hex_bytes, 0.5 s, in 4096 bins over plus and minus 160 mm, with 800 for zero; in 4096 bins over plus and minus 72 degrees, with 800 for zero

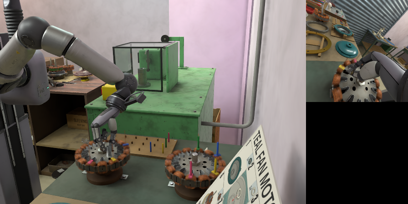R -141 347 669, 12 94 -33, -84 -8 -54, 0, tips 13 30 104, 14 47 105, 5 37 59, -8 34 52. Base. Camera 449, -1 31 95, 100 3 0

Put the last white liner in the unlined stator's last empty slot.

80A7EB84888684C846FFF800800800800800800800800800800800800800800800
